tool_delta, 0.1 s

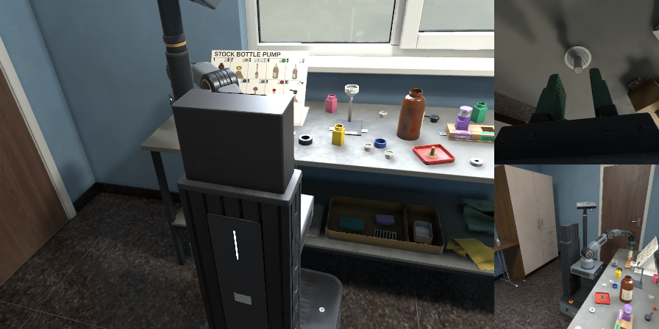R -298 617 1364, 0 100 0, 84 0 54, 34. Base. Camera 682, -4 54 84, 100 7 0

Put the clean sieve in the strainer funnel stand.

R500499506500500500500 B500500500
